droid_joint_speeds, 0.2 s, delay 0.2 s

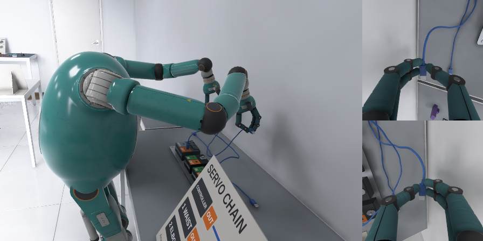R joints 73 47 -45 91 61 -93 50, 583 -178 207, 38 1 -92, 92 1 38, 7, tips 0 -13 145, 12 10 146, -12 12 147. L joints 76 44 -49 90 61 -93 54, 581 149 199, 37 1 -93, -93 1 -37, 7, tips 0 14 145, 12 -8 146, -12 -11 147. Torso joints 486. Base. Camera 6 -1033 582, 29 89 -34, 96 -29 5

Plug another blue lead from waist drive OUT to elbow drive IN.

[0.22, 0.28, 0.10, 0.18, 0.15, -0.07, 0.00, 1.00, 0.000, 0.000, 0.000, 0.000, 0.000, 0.000, 0.000, 0.000, 0.000, 0.10, 0.36, 0.23, 0.23, 0.11, -0.09, -0.11, 1.00, 0.000, 0.000, 0.000, 0.000, 0.000, 0.000, 0.000, 0.000, 0.000, -0.001, 0.000, 0.000, 0.00]
